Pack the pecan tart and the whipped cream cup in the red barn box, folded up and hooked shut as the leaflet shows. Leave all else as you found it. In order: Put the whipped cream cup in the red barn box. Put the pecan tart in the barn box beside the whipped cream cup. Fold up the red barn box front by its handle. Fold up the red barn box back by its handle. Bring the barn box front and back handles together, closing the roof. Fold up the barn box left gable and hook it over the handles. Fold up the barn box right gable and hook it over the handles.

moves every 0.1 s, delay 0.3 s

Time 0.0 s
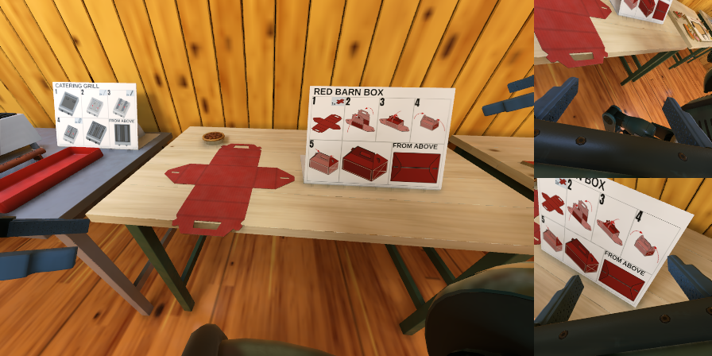C536 R621523355468558575580474554110e629552271 L441552289576547545564460434110e384589229

hold
R500497500 L500497500
R500491500e500491500 L500491500e500491500
R500483500e500483500 L500483500e500483500
R500476500e500477501 L500476500e499476501
R500474500e500475501 L500474500e498475502
R500475500e500475500 L500475500e499476501
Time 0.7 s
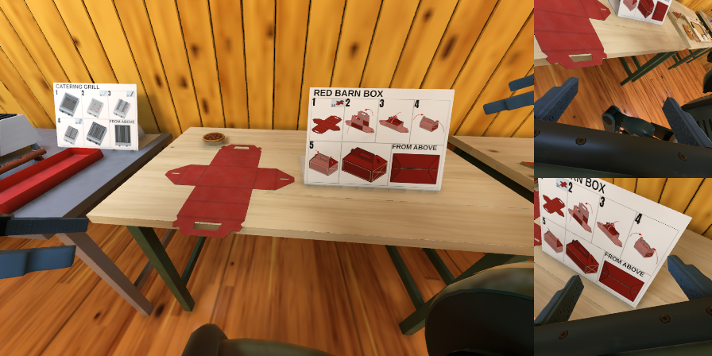C536 R621522355468558575580474554110e629552271 L441551289576547545564460434110e383589229

R500478500e500478500 L500478500e500478500
R500479500e500479500 L500479500e500479499
R500484500e500483499 L500484500e502483497
R500491500e500490498 L500491500e504490496
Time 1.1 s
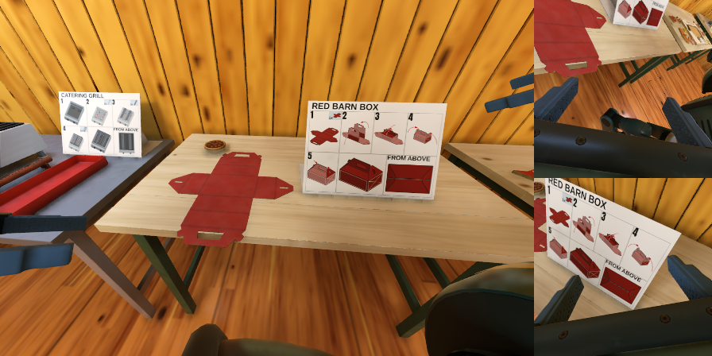C536 R621521355468558575580474554110e629551271 L441550289576547545564460434110e383588230

hold
hold
hold
hold
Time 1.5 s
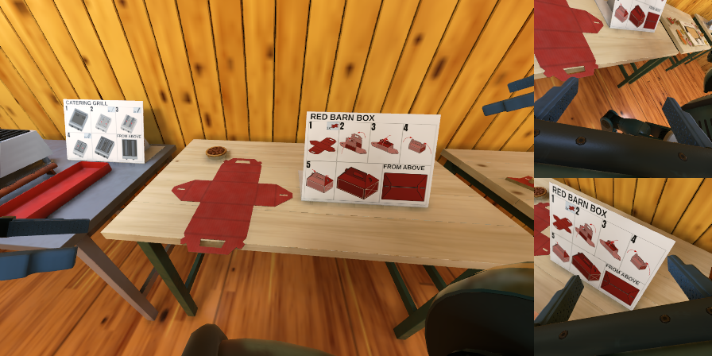C536 R621523355468558575580474554110e629553271 L441552289576547545564460434110e384590229

R498496519
R496494539499500500500
R495493548498500499500
R496492548
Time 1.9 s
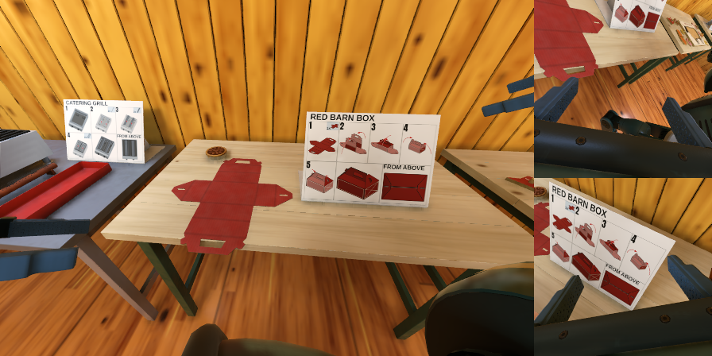C536 R621522358468558575580474554110e629551272 L441552289576547545564460434110e384590229

R496492547500500499500
R496493547499500499500
R496492548e477459531
R495492545500501499500e473467534
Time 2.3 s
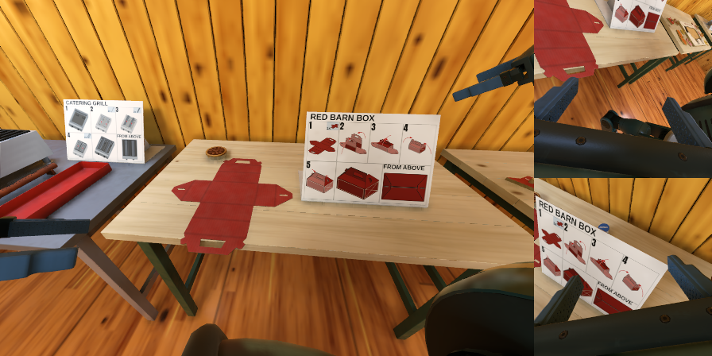C536 R619520378468560573579474556110e627533279 L441552289576547545564460434110e384590229

R496496529
hold
hold
hold
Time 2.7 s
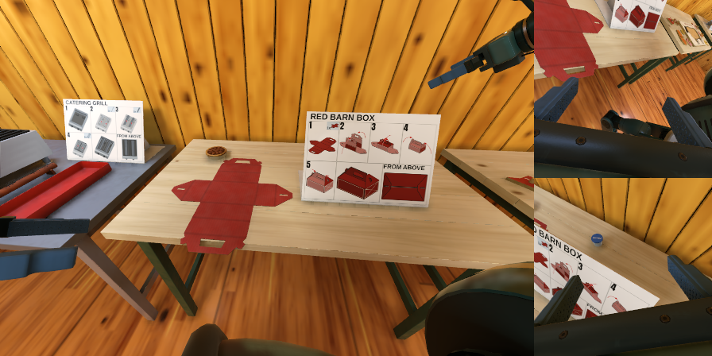C536 R617517395469562572579475556110e617518290 L441552289576547545564460434110e384589229

B500500499
B503498493
B508495482
B515491469
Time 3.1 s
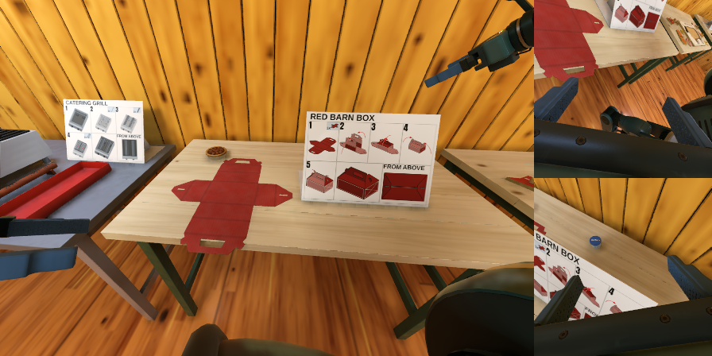C536 R617517395469561573579474555110e617518291 L441552289576547545564460434110e384589229

B521487456
B525484445
B529481435
B531479429
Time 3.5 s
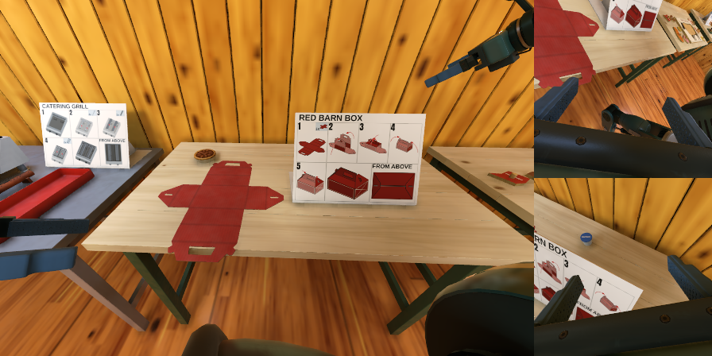C536 R617517395469561573579474555110e616519291 L441552289576547545564460434110e383590225

B533478425
B534478423
B534478424
B533478426
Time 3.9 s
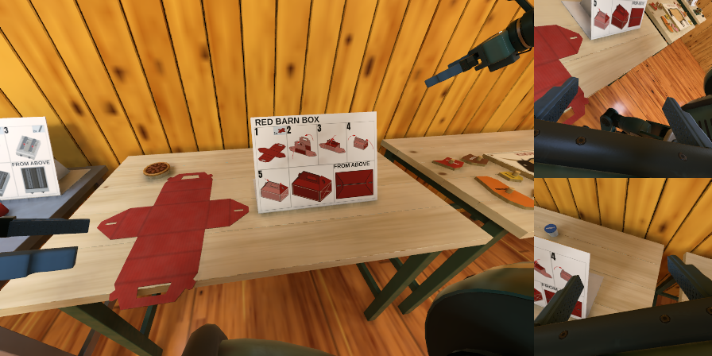C536 R617517395469561573579474555110e617518291 L441552289576547545564460434110e384589229

B530479431
B527482439
B522485449
B518489460
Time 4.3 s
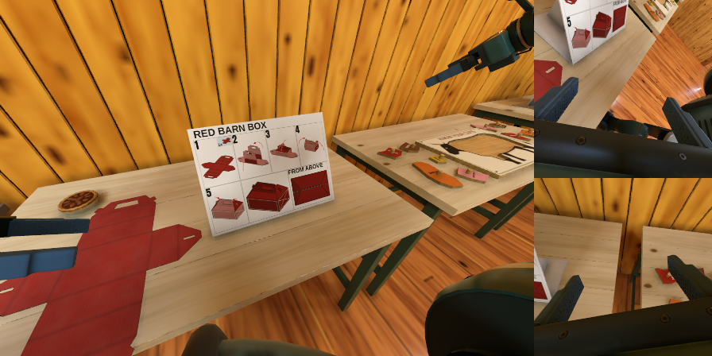C536 R617517395469561573579474555110e615518291 L441552289576548545564460434110e383589224

B513493472
R500499500 B506497486
hold
hold
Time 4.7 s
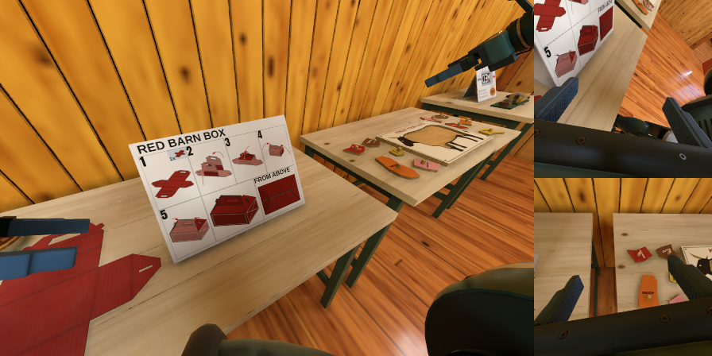C536 R617517395469561573579474555110e616518291 L440552289576548545564460434110e383589227

hold
hold
hold
R498501498501499500500 L497501502
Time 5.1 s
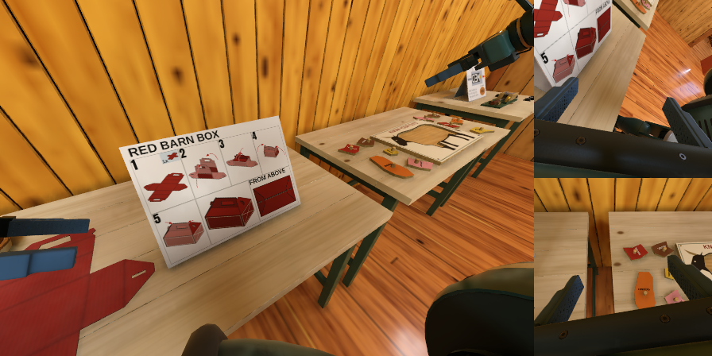C536 R617517395469561573579474555110e617518291 L441552289576547545564460434110e384589229

R487509491504495499500 L485505513502499503500
R475517483508491498500 L471509525505497506500
R467522477510489498500 L462512532506496508500
R463523475511488498497 L459514534507496509500
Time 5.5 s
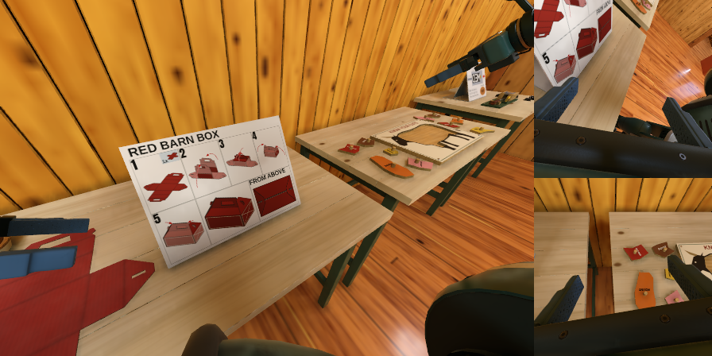C536 R615518394467560573577472557110e619521288 L438552292575548546565462434110e384589229

R461523474512487497500 L457514536507496509500
R461524473512487497488 L457514537507496509500
R461525473512486497500 L459514537507496510500e499497510
R462525473511486498486 L463514538507495510500
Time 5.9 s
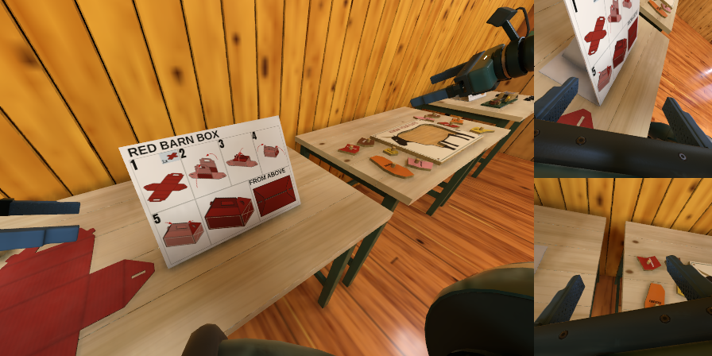C536 R598529382455548576564458564103e628539277 L419559308565552555572478435110e383588229

R462525473511487498500e501532479 L469515539507495509500
R462525473512487497487e499530479 L474516540507495509495
R462525473512486497500e497528481 L481518542505495506500
R462524473511486497487e496527482 L488518544503494502492
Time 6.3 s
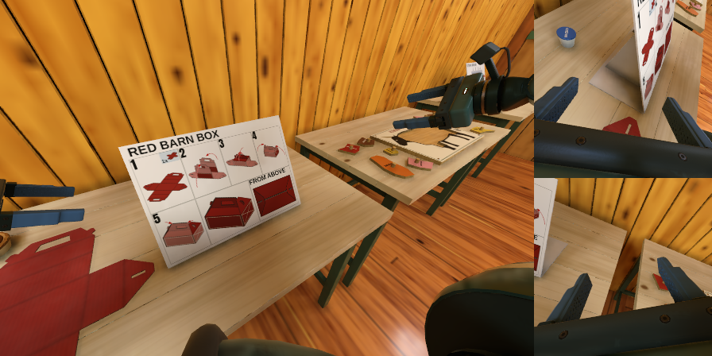C536 R583538372444538574551446567084e629555268 L405564322556554563577493437110e383587234

R462525472511487497500e495526481 L496520545502493500500
R462525472511487498487 L502521546501493500495
R462526472511486498500 L507522548501493500500
R462525472512486497486 L510523549501493500495
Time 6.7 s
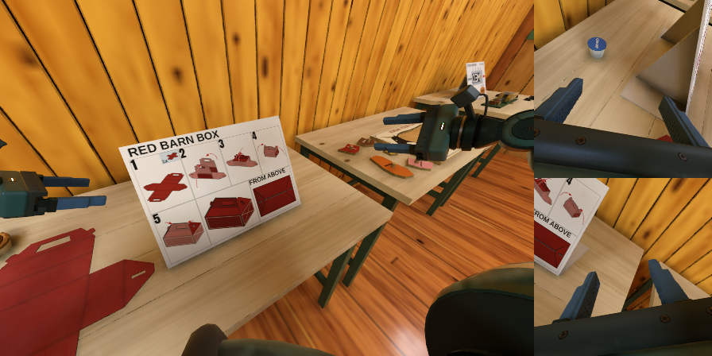C536 R567548360432528568536432564063e628567259 L400573340548554569582499443099e386588243

R462525472512487497500 L512523549501493500500
R463524472511487497500 L513522549502493499496e524503530
R474517480508490498500 L514523549502493499500e526501530
R489508491 L513523548501493500500e525497530
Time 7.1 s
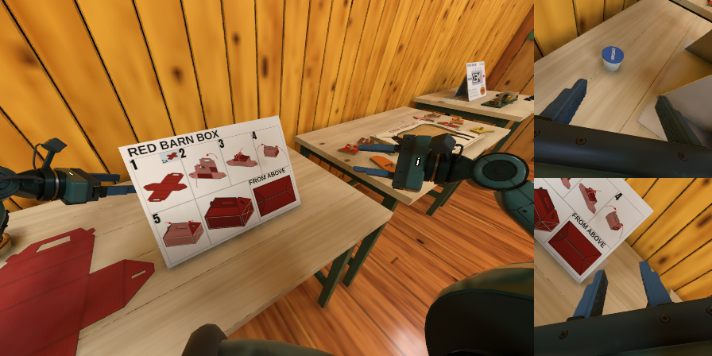C536 R549560346419519556519419556040e624578253 L404584363541553574588500452086e393588255

R498502498 L510516535501494500500
L505506516
hold
hold
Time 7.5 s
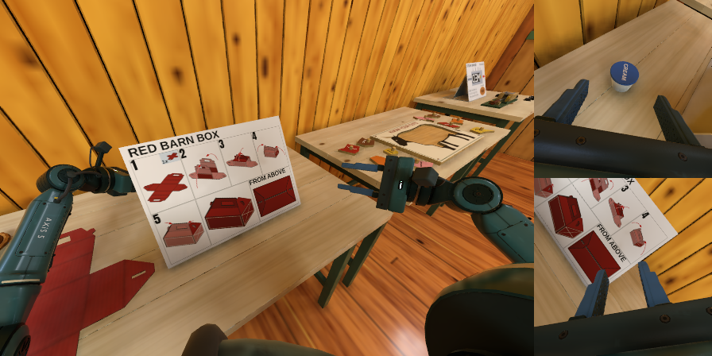C536 R544564342416517552515416553040e621582251 L409592378536553577591500458085e402588266

L508511509
L516521519
L517522523
L512517522
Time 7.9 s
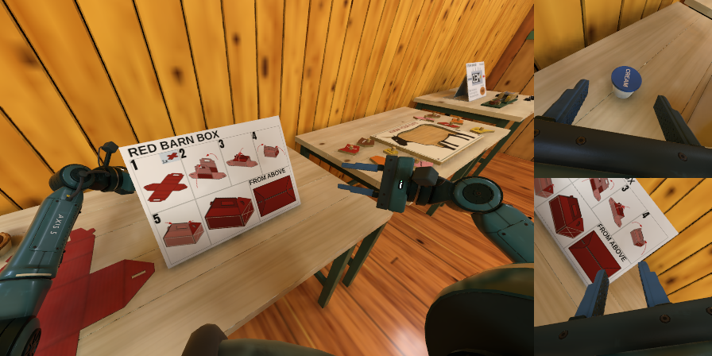C536 R544564342416518552515416553040e622582251 L411596382535552578591500459085e404588268

L509516521
L509516522
L509515522
L508514520
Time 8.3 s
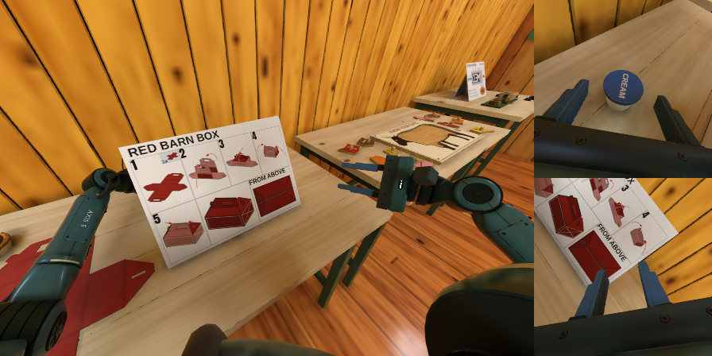C536 R544564342416518552515416553040e622582251 L416603390535552578591500459085e410585275

L505509512
hold
hold
L499500499500499500462
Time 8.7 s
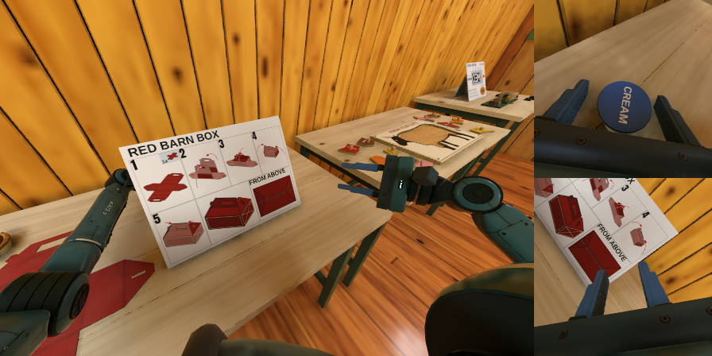C536 R544564342416518552515416553040e622582251 L420608398535552578591500459085e416579282

hold
L500500500500500500500
hold
hold
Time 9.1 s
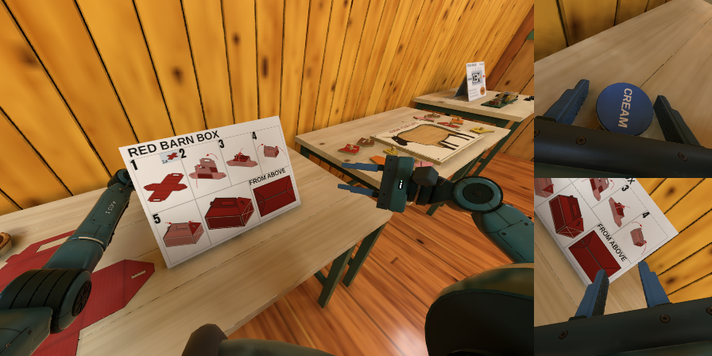C536 R544564342416518552515416553040e622582251 L419608398534552578591500460076e416580281

hold
hold
hold
hold
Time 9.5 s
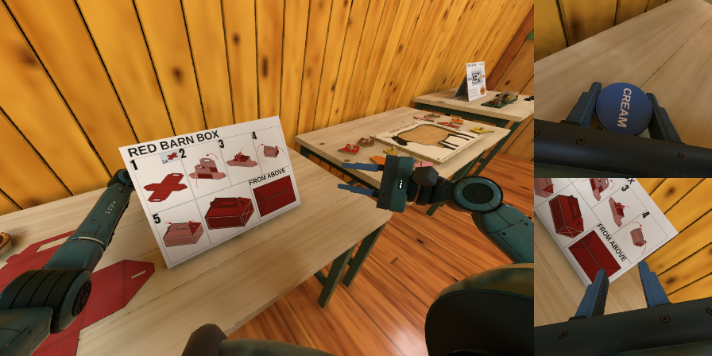C536 R544564342416518552515416553040e622582251 L419608398535552578591500459054e416580282

L500500500500500500490
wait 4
L500484500
L499468498
L494462492
L488470485500501500500
L479477476500502500500e482508485
L472481468
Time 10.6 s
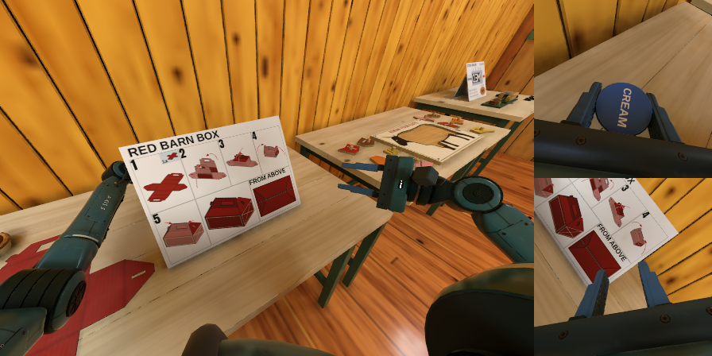C536 R544564342416518552515416553040e621582251 L418598397534552578592500460054e413579280

L468483464500502500500
L467484463
L467485462500502499500
L468487460499503499500
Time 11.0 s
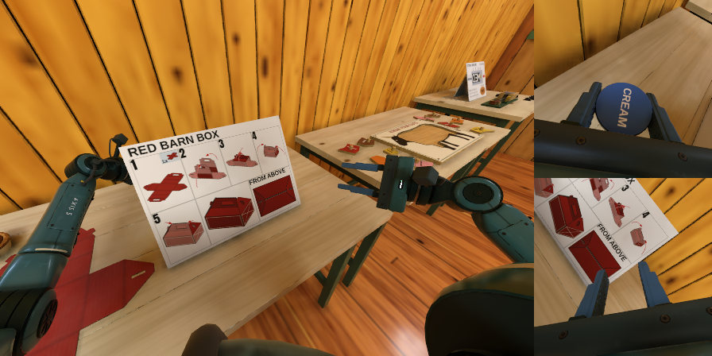C536 R544564342416518552515416553040e622582251 L406588382536552578591501458054e403583272

L471488459
L475490458500502500500e483506471
L479493456500502500500
L482496453500503500500
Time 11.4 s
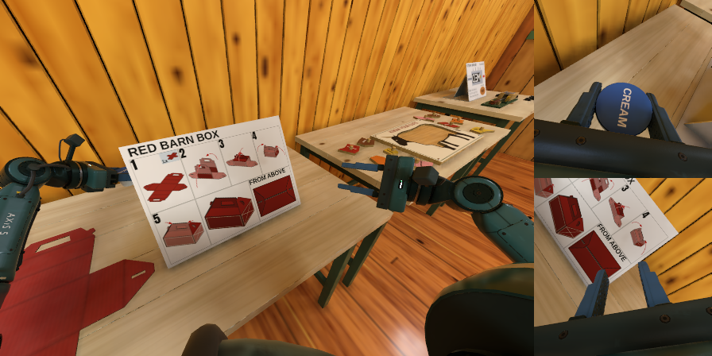C536 R544564342416518552515416553040e622582251 L394583368538552576590500456054e393584260

L486499451500503500500
L489501450500503500500
L493503448e493510457
L496505448500502500500e498511457
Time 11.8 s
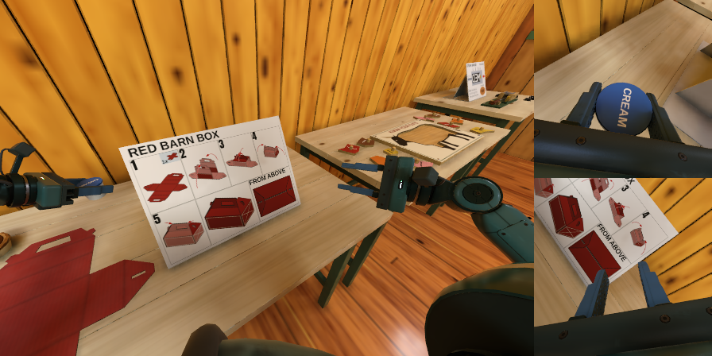C536 R544564342416518552515416553040e622582251 L386581348540552575588500453054e387588244

L500508449500503499500e501511456
L503510451500503499500e505511456
L508513452500503500500e511513457
L513516453500503500500e517514459
